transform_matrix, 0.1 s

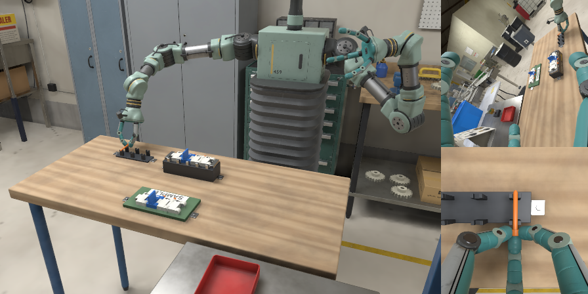R 507 -557 935, 37 -1 -93, -47 -86 -18, 3, tips 0 -11 146, 10 8 146, -3 2 144. L 377 219 1321, 49 -86 -12, -83 -42 -37, 142, tips 0 82 147, 71 -41 147, -71 -41 147. Base. Camera 1649 290 1571, -84 -33 -43, -36 93 -1
right matrix: 0.801 -0.473 0.367 0.507 -0.507 -0.862 -0.007 -0.557 0.320 -0.180 -0.930 0.935; gripper: 0.003; thumb: 0.000 -0.011 0.146; index: 0.010 0.008 0.146; middle: -0.003 0.002 0.144
left matrix: -0.266 -0.828 0.493 0.377 -0.278 -0.424 -0.862 0.219 0.923 -0.366 -0.118 1.321; gripper: 0.142; thumb: 0.000 0.082 0.147; index: 0.071 -0.041 0.147; middle: -0.071 -0.041 0.147
base: 0.000 0.000 0.000

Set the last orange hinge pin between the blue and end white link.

right matrix: 0.801 -0.474 0.367 0.507 -0.507 -0.862 -0.007 -0.557 0.319 -0.180 -0.930 0.935; gripper: 0.000; thumb: 0.000 -0.005 0.143; index: 0.002 0.001 0.141; middle: 0.001 0.000 0.141
